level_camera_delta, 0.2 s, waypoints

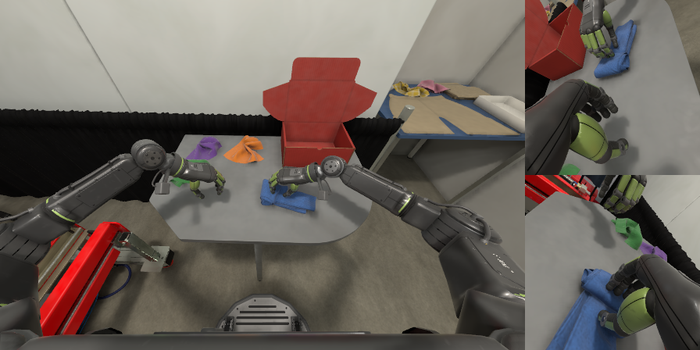R 65 539 396, -26 96 7, -94 -27 23, 31, tips 15 24 124, 21 70 126, 4 70 126, -13 70 122, -28 72 109. L -177 482 351, 0 100 0, -93 0 -37, 41, tips 15 -19 124, 21 -75 125, 4 -75 125, -13 -75 122, -28 -77 109. Base. Head 0 48. Camera 1361, 0 74 67, 100 0 0

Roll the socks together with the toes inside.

R500496500498500492503t500498500i500502500m500502500r500502500l500502500 L500500500500500500501t500500500i500500500m500500500r500500500l500499500 B500500500
